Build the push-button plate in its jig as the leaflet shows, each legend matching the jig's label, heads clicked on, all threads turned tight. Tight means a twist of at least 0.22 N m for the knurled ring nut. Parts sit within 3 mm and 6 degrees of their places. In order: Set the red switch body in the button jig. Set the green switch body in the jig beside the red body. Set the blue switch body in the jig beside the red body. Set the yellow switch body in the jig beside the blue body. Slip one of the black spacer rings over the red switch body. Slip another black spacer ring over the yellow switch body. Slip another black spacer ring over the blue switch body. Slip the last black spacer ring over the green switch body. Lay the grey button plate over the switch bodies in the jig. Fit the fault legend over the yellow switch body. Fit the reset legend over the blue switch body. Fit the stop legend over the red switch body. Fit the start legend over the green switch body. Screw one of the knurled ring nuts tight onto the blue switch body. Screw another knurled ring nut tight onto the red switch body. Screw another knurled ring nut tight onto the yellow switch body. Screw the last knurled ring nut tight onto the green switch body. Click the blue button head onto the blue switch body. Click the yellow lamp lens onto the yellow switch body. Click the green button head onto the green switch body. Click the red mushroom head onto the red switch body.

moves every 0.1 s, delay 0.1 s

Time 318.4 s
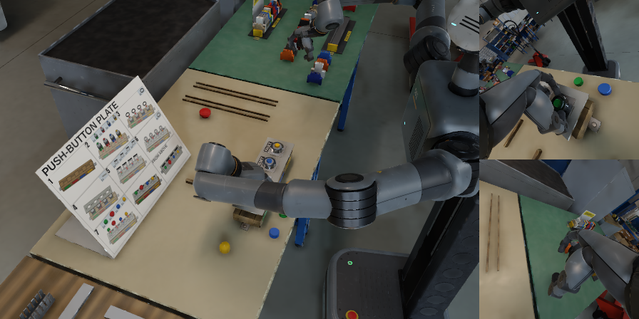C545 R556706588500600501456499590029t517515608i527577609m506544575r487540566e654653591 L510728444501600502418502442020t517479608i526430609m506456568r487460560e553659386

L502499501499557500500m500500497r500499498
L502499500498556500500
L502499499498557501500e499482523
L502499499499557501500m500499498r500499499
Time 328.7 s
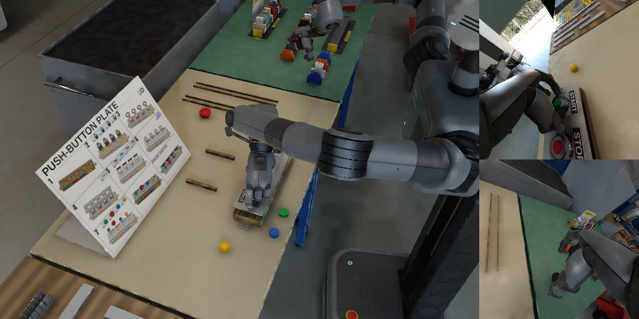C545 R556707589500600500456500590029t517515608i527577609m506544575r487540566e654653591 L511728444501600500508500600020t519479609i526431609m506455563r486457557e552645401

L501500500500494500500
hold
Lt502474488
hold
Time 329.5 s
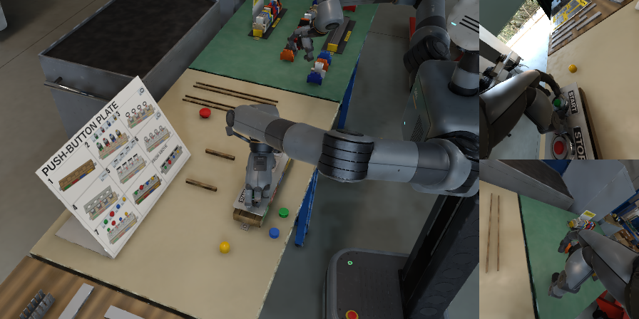C545 R556706588500600500456500590029t517515608i527577609m506544575r487540566e654653591 L511728444501600500507500600019t516479609i526431609m506455563r486457557e552645400

L501500499498508502500
L501500499498512502500
L501500499499513502500
L501501499499512502500
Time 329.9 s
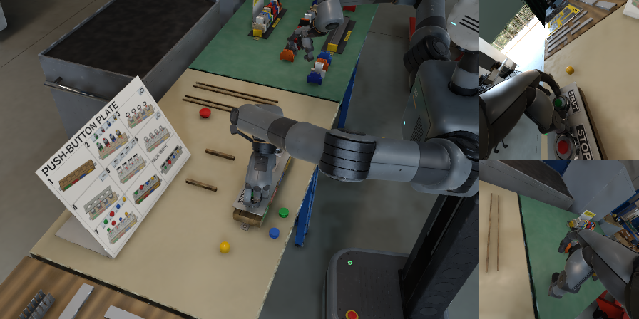C545 R556706588500600500456500590029t517515608i527577609m506544575r487540566e654653591 L511728444500600499518501598020t519479609i526431610m506455563r486457557e552643399

L500501499498508501500
L500501500498505501500
L500501500498504501500
L501501500498505502500
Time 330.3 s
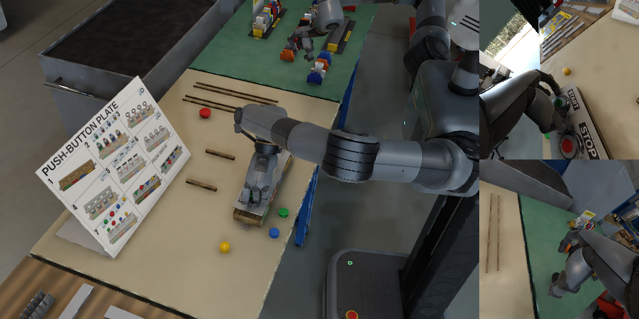C545 R556706588500600500456500590029t517515608i527577609m506544575r487540566e654653591 L511728444500600500525500597020t520479609i526431610m506455563r486457557e553643398

hold
L501501500498504501500t499475488
L500500500500500500500
hold
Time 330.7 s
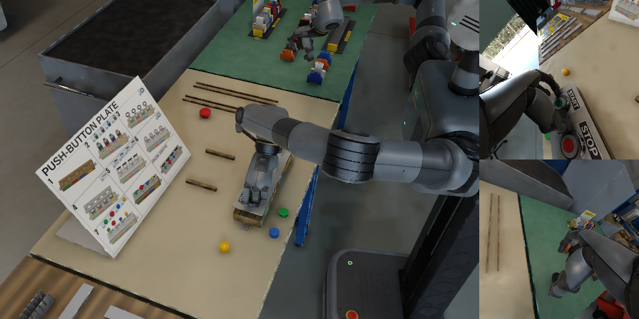C545 R556706588500600500456500590029t517515608i527577609m506544575r487540566e654653591 L511728444500600500527500596020t520479609i526431610m506455563r486457557e553642397

hold
L501499500
hold
Lt500482493i499516492
Lt500494498i500505498
L501498500t500501500i500499500
L501497500t500502500i500499500
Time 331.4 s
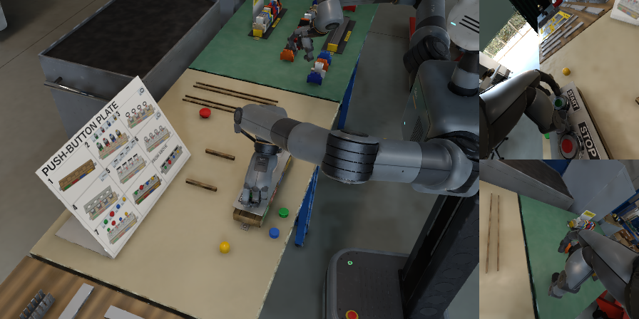C545 R556706588500600500456500590029t517515608i527577609m506544575r487540566e654653591 L511728444500600500525500597020t518479609i526431610m506455563r486457557e553642397

L500496500t500503500i500499500
L500495500t500503500i500498500
L503491499t500506500i501493500m500501502r500501502
L516480497t499503499i500494499m500500506r500502506
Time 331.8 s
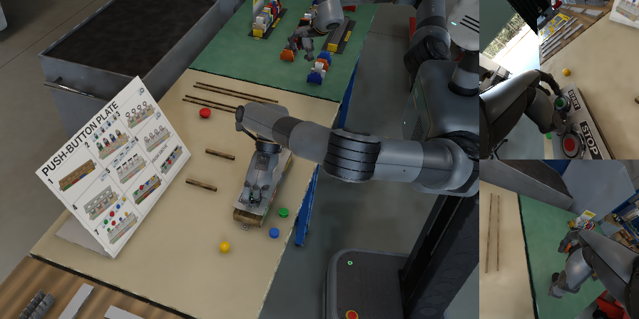C545 R557706589500600500456500590029t517515608i527577609m506544575r487540566e654653591 L511726444500600500527500596024t518482609i526428610m506455563r486457557e554642397

L525473496m500500506r500503507
L519481496m500500506r500502507
L507493499m500500505
Lm500501505r500500503
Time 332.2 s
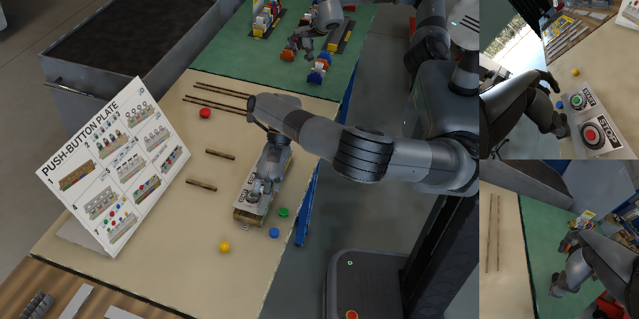C545 R557706588500600500456500590029t517515608i527577609m506544575r487540566e654653591 L519718443499600500527500596030t518485608i527423609m506455570r487460564e557637392

hold
hold
Lm500500501
L501499499
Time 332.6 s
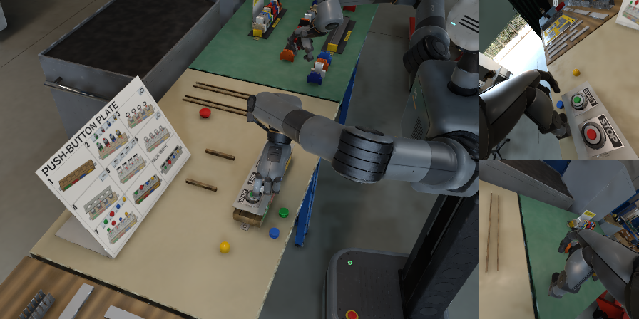C545 R556707589500600500456500590029t517515608i527577609m506544575r487540566e654653591 L518718443500600500527500596029t518485608i527423609m506456574r487460566e557637393

hold
L500500499
hold
hold
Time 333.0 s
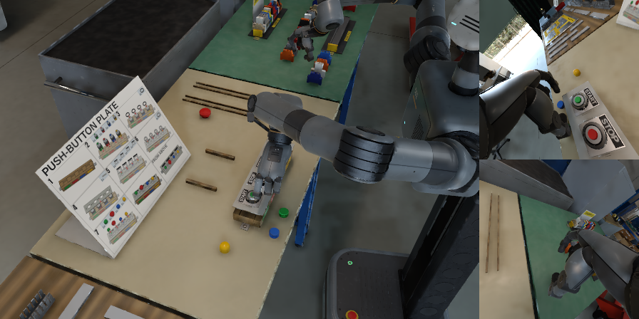C545 R556706589500600500456500590029t517515608i527577609m506544575r487540566e654653591 L519717443500600500527500596029t518485608i527423609m506456575r487460566e557637392

hold
Lt500500501i500499502m500500501
Lt499504508i500492510m500498513
Lt499514514i501481515m500482537
Lt500524512i502476511m500459546
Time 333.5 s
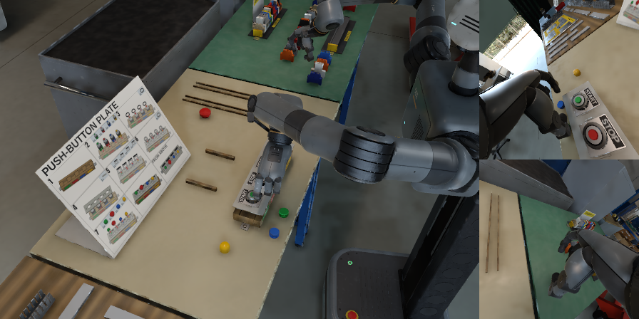C545 R556706588500600500456500590029t517515608i527577609m506544575r487540566e654653591 L519717442500600500527500596031t517486610i527420613m506457578r487460566e557637392

Lt500522506i502482504m500447534
Lm500456514
Lt500506499i500497499m500472502
Li500499500
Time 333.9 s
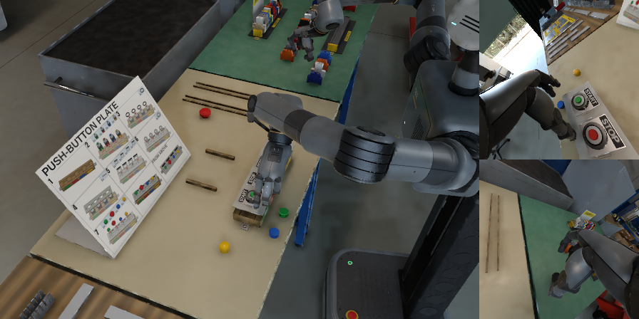C545 R556706588500600500456500590029t517515608i527577609m506544575r487540566e654653591 L519717442500600500527500596089t517509623i529396624m506413624r487460566e557637392

hold
hold
hold
hold
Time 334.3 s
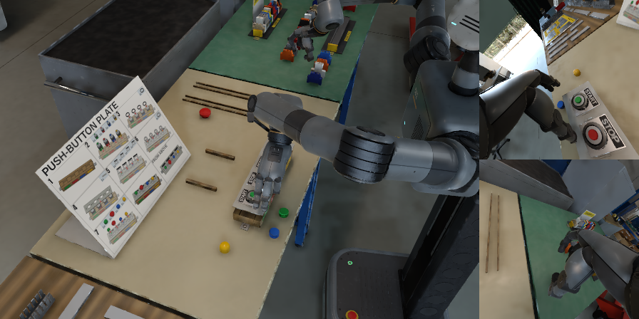C545 R556706588500600500456500590029t517515608i527577609m506544575r487540566e654653591 L519717442500600500527500596096t517512622i529394623m506393625r487460566e557637392

L501502496500503500500t500489502i500504501m500505500
L503504492500506500500t500483502i499510501m500511500
L505506485500510500500t500483501i499511501m500512500
L506507481499513500500t500488500i499512500m500512500
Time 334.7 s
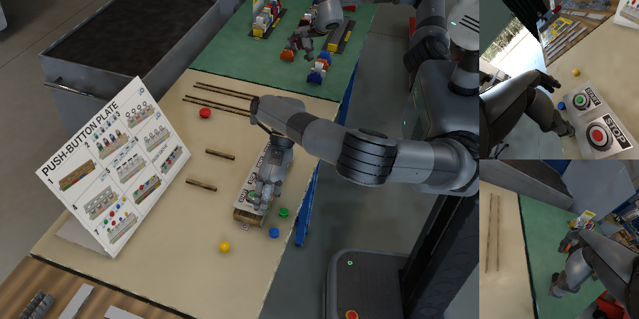C545 R556707589500600500456500590029t517515608i527577609m506544575r487540566e654653591 L519718441500600500531501595089t517504624i529399625m506398625r487460566e558637390

L508510478499516500500t500489500i499511500m500512500
L508513476499517500500t500489500i499511500m500512500
L508517477500518500500t500490500i499512500m500512500
L507519479500518500500t500494500i499511500m500511500
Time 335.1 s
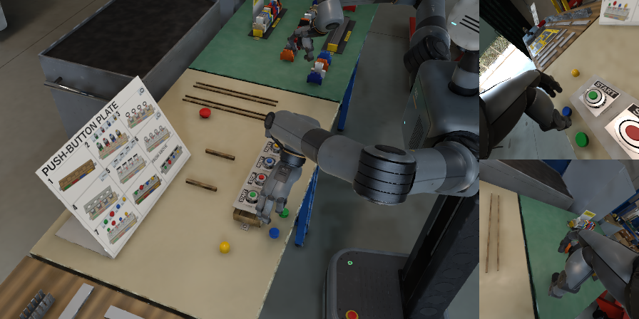C545 R556706589500600500456500590029t517515608i527577609m506544575r487540566e654653591 L522723430499600499555502584055t517486624i527415625m506416625r487460566e564637380

L505520485499516500500i500505500m500505500
L503519492499514500500t500502500i500501500m500501500
L502515497500510500500t501491499i500505499m500504499r500500499
L501509499500506500500t500499500i500502500m500502500r500500501
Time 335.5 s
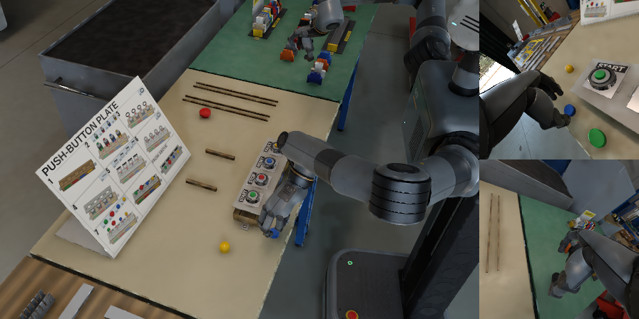C545 R556706588500600500456500590029t517515608i527577609m506544575r487540566e654653591 L524732425498600498572502569044t517483624i526423625m506423625r487460566e569639371

L500505500t500493499i500504499m500504499r500500499
L500503500t499503500i500499500m500500501r500500501
hold
Lm500499500
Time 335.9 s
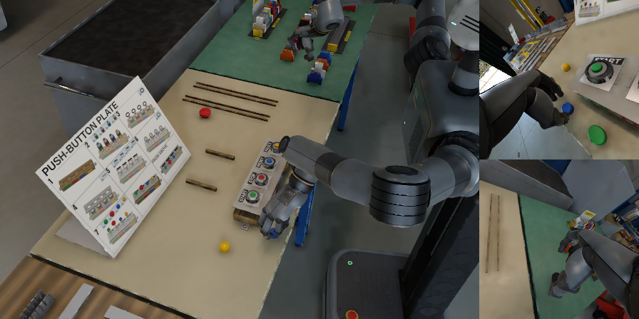C545 R556706588500600500456500590029t517515608i527577609m506544575r487540566e654653591 L524734425498600498575502566037t517479623i526426624m506426625r487460566e569640371

hold
hold
L499505501
L498510501500500501500e494501506
L498511500
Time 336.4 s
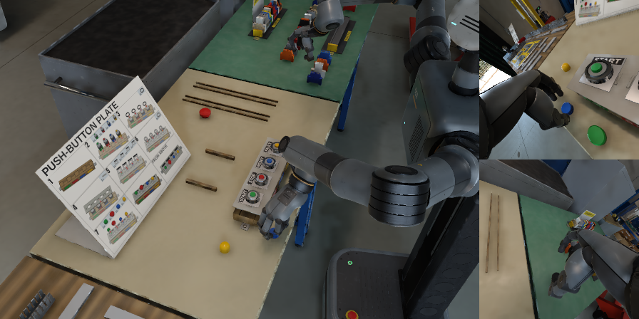C545 R557706588500600500456500590029t517515608i527577609m506544575r487540566e654653591 L524735425498600498575503567040t516481623i526425624m506425624r487460567e568641371

L499509501
L500508500
L500506499
L500504499
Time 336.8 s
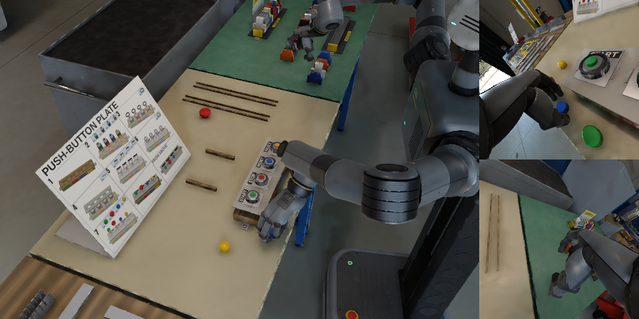C545 R556706589500600500456500590029t517515608i527577609m506544575r487540566e654653591 L524739425497600498575503566040t516481623i526425624m506425624r487460567e566642373

hold
L501501500
Lt501500500
Lt501498500i500502500m500502500
Lt500496500i500504500m500504500
L500500500m500504500
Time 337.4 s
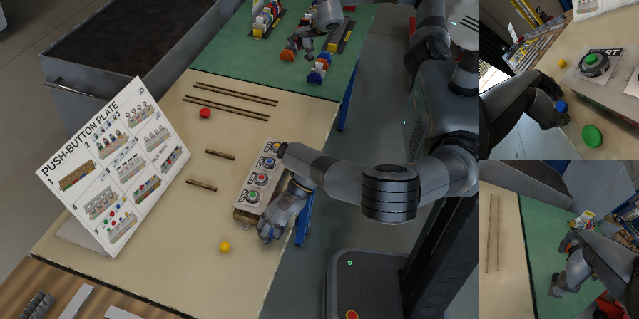C545 R557706588500600500456500590029t517515608i527577609m506544575r487540566e654653591 L524740425498600498575503567039t517481623i526425624m506425624r487460567e566642373

Lt500496500i500504500m500504500
Lt500496500i500504500m500504500
Li500504500m500504500
Lt500496500i500504500m500504500
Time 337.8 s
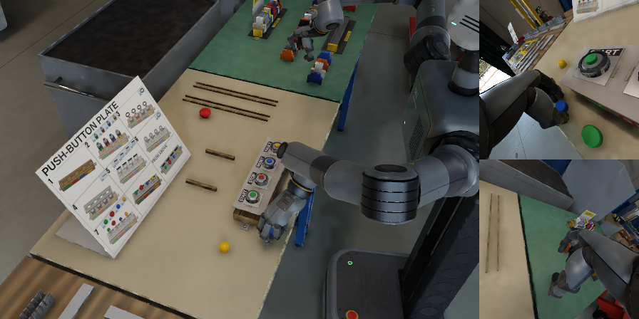C545 R556706589500600500456500590029t517515608i527577609m506544575r487540566e654653591 L524740425498600498575503567032t516478623i526430624m506430624r487460567e566642373

Lt500496500i500504500m500504500
Lt500496500i500504500m500504500
Lt500496500i500504500m500504500
Lt500501500i500504500m500499500
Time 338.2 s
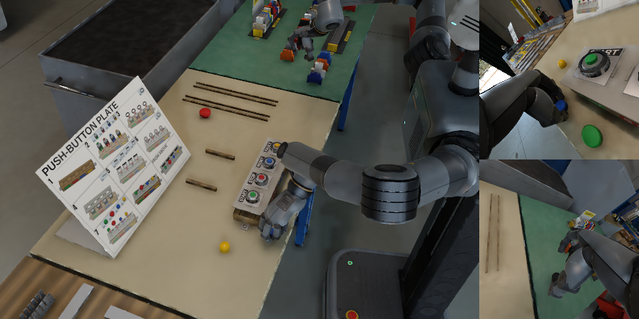C545 R557706589500600500456500590029t517515608i527577609m506544575r487540566e654653591 L524740425497600498575503567023t517474623i525435624m506435624r487460567e566642373

Li500504500m500499500
Lt501492498i500502499m500504498r500500499
Lt503476493i499508497m500511496r500500497
Lt503470490i499511496m500513495
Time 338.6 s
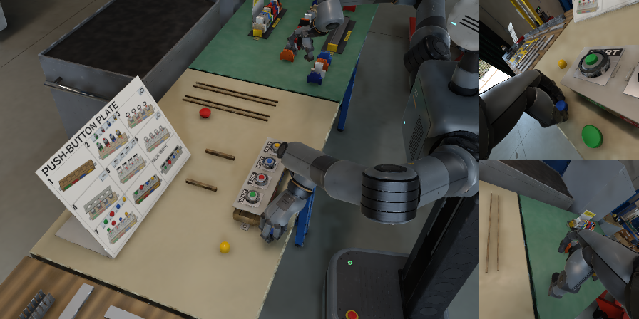C545 R556706588500600500456500590029t517515608i527577609m506544575r487540566e654653591 L524740425497600498575503567021t516474623i525438625m506435624r487460567e566642373

Lt503473491i499512496r500500497
Lm500513495r500500497
Li499513496r500500497
Lt503474490m500514494r500500497
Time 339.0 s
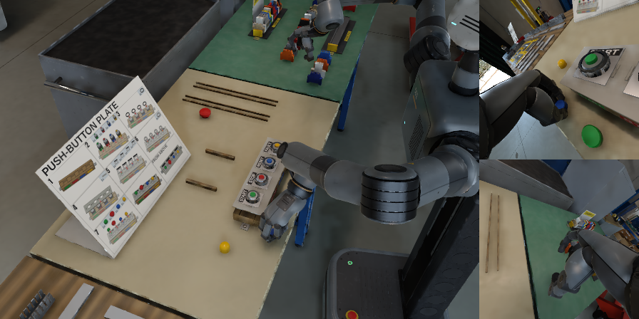C545 R556706588500600500456500590029t517515608i527577609m506544575r487540566e654653591 L524740425497600498575503567017t517471623i525438624m506436624r487460563e566642373

hold
Lt503473489i499513495m500515494r500500497
Lt503472489i499514495
Lr500499498
Lt503471489i499515495m500516493r500499498
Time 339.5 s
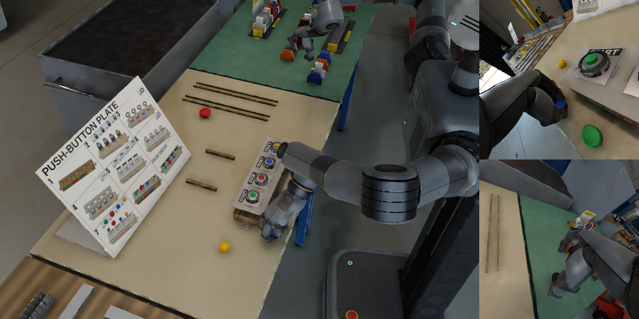C545 R556706588500600500456500590029t517515608i527577609m506544575r487540566e654653591 L524740425497600498575503567017t517470623i525438624m506436624r487460559e566642373

Lt503470488
Li499515494m500517492r500499499
Lt504469487r500498499
Lt504468487i499516494
hold
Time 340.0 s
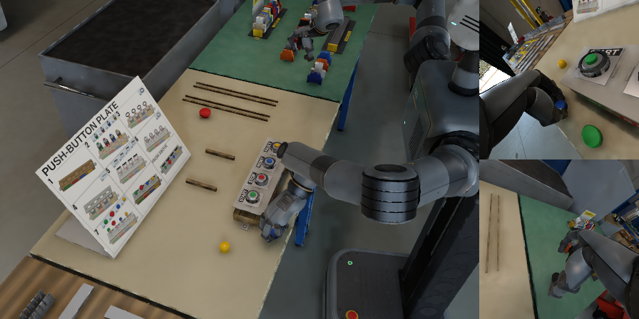C545 R556706588500600500456500590029t517515608i527577609m506544575r487540566e654653591 L524740425497600498575503567017t516470623i525438624m506436624r487458557e566642373

Lt505466485m500518491
L500499500i499517493
L500497500t505465484m500519491
L500493500
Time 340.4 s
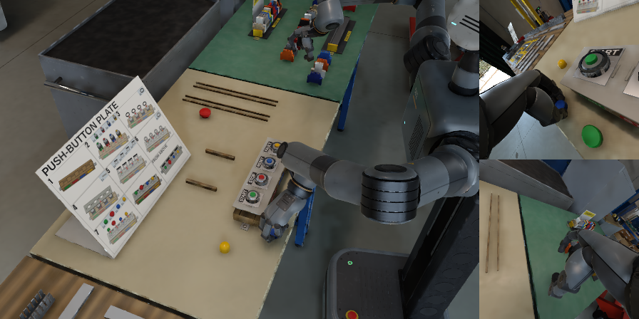C545 R556706588500600500456500590029t517515608i527577609m506544575r487540566e654653591 L524739425497600498575503567017t516470623i525438624m506436624r486457556e566642373

L500489500
L500484500
L500479501500501500500
L500469508500505500500
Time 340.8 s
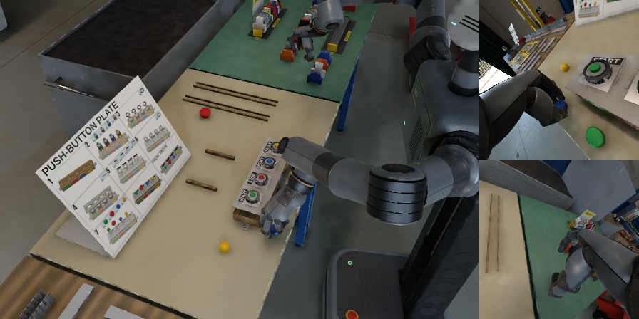C545 R556706588500600500456500590029t517515608i527577609m506544575r487540566e654653591 L524734425497600498575503566017t516470623i525438624m506436624r486457556e568640372

L500461517500511500500
L500464534500514500500e502484509
L499471549500516500500e489484525
L497479558499516499500e481487535
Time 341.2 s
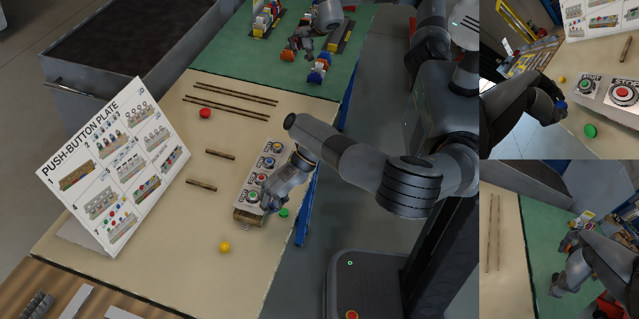C545 R557706588500600501456499590029t517515608i527577609m506544575r487540566e654653591 L524719435497600499584503553017t516470623i525438624m506436624r486457556e572635371

L497485561500516499500e480491537
L498488560500516500500e482493537
L498489559501516501500e484495538
L499498552501515500500
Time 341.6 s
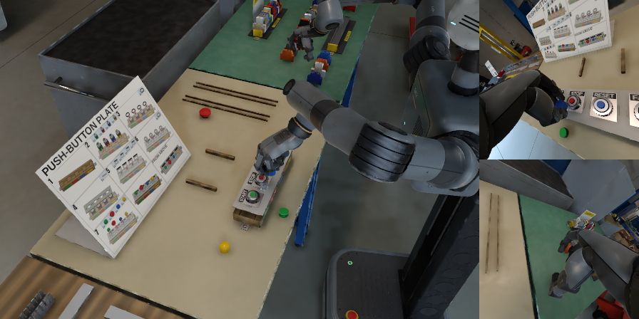C545 R556706589500600500456500590029t517515608i527577609m506544575r487540566e654653591 L522712462497600498595503531017t516470623i525438624m506436624r486457556e563630387

L499508542501513500500
L498515524500509500500
L499516508500505500500
L500511499501502500500
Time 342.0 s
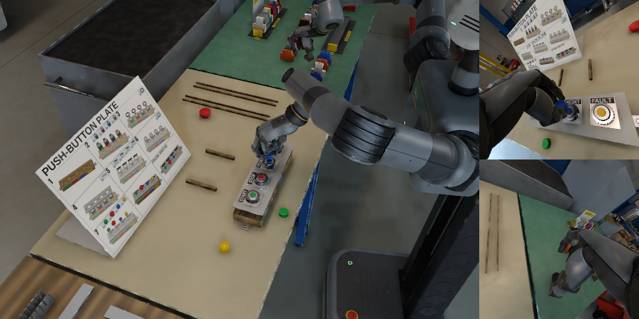C545 R556707589500600500456500590029t517515608i527577609m506544575r487540566e654653591 L522715477497600499599503516017t516470623i525438624m506436624r486457556e558632400

L500505498
L500501499
hold
hold
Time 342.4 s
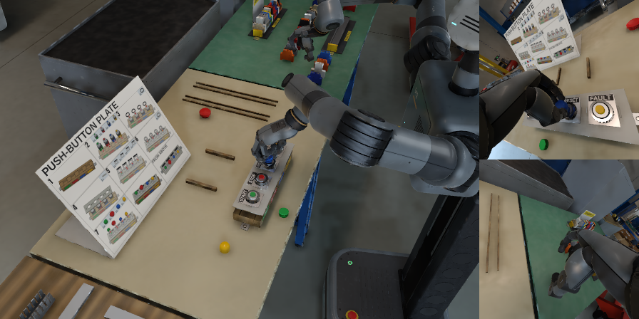C545 R557706588500600500456500590029t517515608i527577609m506544575r487540566e654653591 L522718477497600500599503514017t516470623i525438624m506436624r486457556e557633400

hold
hold
L502500502
L504501504
hold
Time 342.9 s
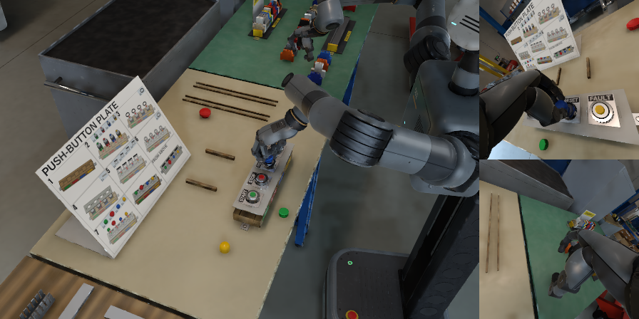C545 R556706588500600500456500590029t517515608i527577609m506544575r487540566e654653591 L522718477497600500599503514017t516470623i525438624m506436624r486457556e557633400

L501502501
L500502500
L500503499
L500503500
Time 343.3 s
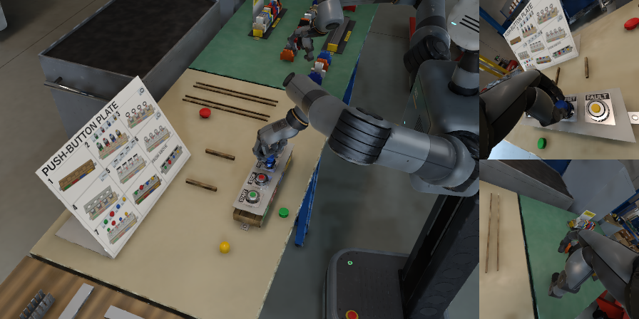C545 R556706589500600500456500590029t517515608i527577609m506544575r487540566e654653591 L523719478497600500599503514017t516470623i525438624m506436624r486457556e556633401

L500504500
L500503500
L500502500
L500501500
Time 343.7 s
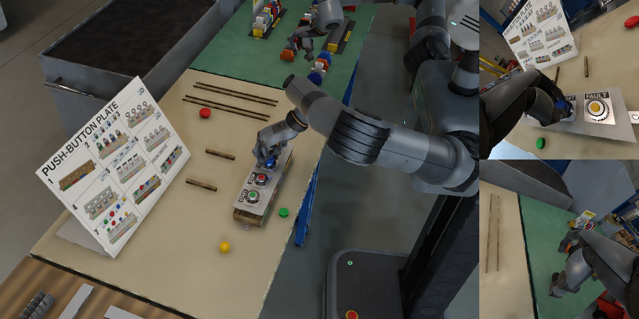C545 R556706589500600500456500590029t517515608i527577609m506544575r487540566e654653591 L523720478497600500599503514017t516470623i525438624m506436624r486457556e556634401

hold
hold
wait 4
L499502500
L499504500
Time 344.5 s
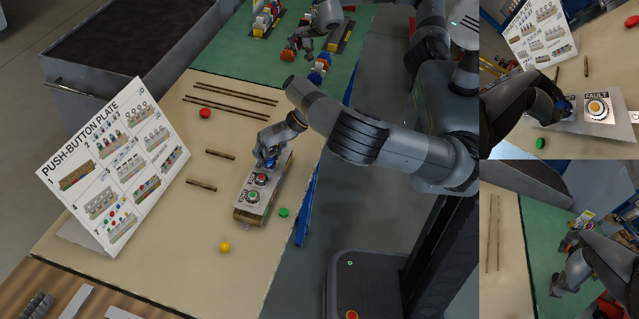C545 R556706588500600500456500590029t517515608i527577609m506544575r487540566e654653591 L523721478497600500599503514017t516470623i525438624m506436624r486457556e556634402

L500507500
L499510500
L499512500
L499514500m500518492
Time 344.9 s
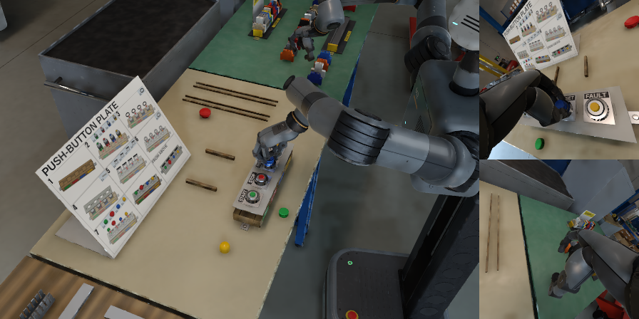C545 R557706588499600500456499590029t517515608i527577609m506544575r487540566e654652591 L523721478496600500599504514016t516470623i525439624m506436624r486457556e556634402

L499515500
L499515500
hold
L499515500
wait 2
L498502501t503481494i499508497m500509497
